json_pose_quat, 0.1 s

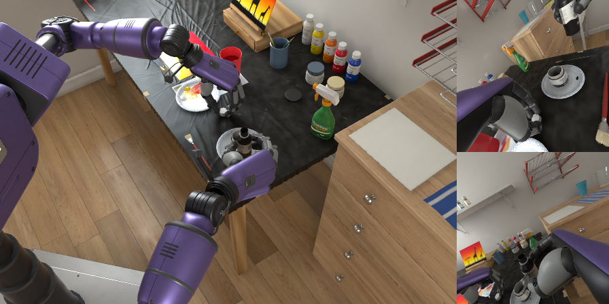R 671 462 204, -33 82 -47, 93 38 0, 39, tips 26 49 217, 41 113 219, 11 114 219, -17 75 98, -39 73 89. L 522 750 32, 1 -1 -100, -100 -9 -1, 20, tips 26 -58 218, 42 -103 220, 11 -105 219, -18 -75 98, -39 -73 89. Camera 865 -407 1339, -17 58 -80, 97 22 -5
{"right": {"position": [0.671, 0.462, 0.204], "rotation": [0.426, -0.478, -0.712, -0.288], "gripper": 0.039, "thumb": [0.026, 0.049, 0.217], "index": [0.041, 0.113, 0.219], "middle": [0.011, 0.114, 0.219], "ring": [-0.017, 0.075, 0.098], "little": [-0.039, 0.073, 0.089]}, "left": {"position": [0.522, 0.750, 0.032], "rotation": [0.000, 0.737, -0.676, 0.005], "gripper": 0.020, "thumb": [0.026, -0.058, 0.218], "index": [0.042, -0.103, 0.220], "middle": [0.011, -0.105, 0.219], "ring": [-0.018, -0.075, 0.098], "little": [-0.039, -0.073, 0.089]}}

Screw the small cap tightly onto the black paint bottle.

{"right": {"gripper": 0.024, "thumb": [0.029, 0.072, 0.211], "index": [0.040, 0.100, 0.215], "middle": [0.011, 0.104, 0.215], "ring": [-0.018, 0.075, 0.098], "little": [-0.038, 0.073, 0.089]}, "left": {"position": [0.523, 0.747, 0.048], "rotation": [0.001, 0.737, -0.676, 0.004], "gripper": 0.006, "thumb": [0.027, -0.069, 0.215], "index": [0.041, -0.096, 0.218], "middle": [0.011, -0.101, 0.217], "ring": [-0.018, -0.076, 0.098], "little": [-0.038, -0.073, 0.089]}}
